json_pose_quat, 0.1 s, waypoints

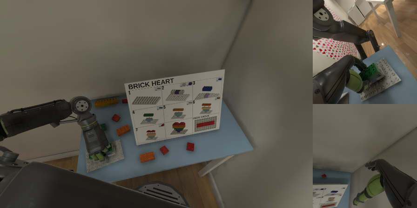R 586 -109 549, -1 0 -100, 100 0 -1, 96, tips 15 -12 123, 21 106 124, 4 106 125, -13 107 122, -28 104 102. L 220 293 54, 1 -8 -100, 81 59 -4, 25, tips 14 -25 124, 22 -65 125, 6 -66 124, -10 -43 56, -22 -42 51. Base. Camera 94 20 651, 58 15 -80, 25 -97 0
{"right": {"position": [0.586, -0.109, 0.549], "rotation": [0.001, -0.707, -0.707, 0.003], "gripper": 0.096, "thumb": [0.015, -0.012, 0.123], "index": [0.021, 0.106, 0.124], "middle": [0.004, 0.106, 0.125], "ring": [-0.013, 0.107, 0.122], "little": [-0.028, 0.104, 0.102]}, "left": {"position": [0.220, 0.293, 0.054], "rotation": [0.022, 0.452, 0.891, -0.034], "gripper": 0.025, "thumb": [0.014, -0.025, 0.124], "index": [0.022, -0.065, 0.125], "middle": [0.006, -0.066, 0.124], "ring": [-0.010, -0.043, 0.056], "little": [-0.022, -0.042, 0.051]}, "base": [0.000, 0.000, 0.000]}

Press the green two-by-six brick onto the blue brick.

{"right": {"position": [0.586, -0.109, 0.550], "rotation": [0.001, -0.707, -0.707, 0.002]}, "left": {"rotation": [0.021, 0.452, 0.891, -0.035], "gripper": 0.011, "thumb": [0.020, -0.066, 0.105], "index": [0.020, -0.045, 0.117], "middle": [0.005, -0.047, 0.117], "ring": [-0.010, -0.043, 0.057], "little": [-0.021, -0.041, 0.051]}}
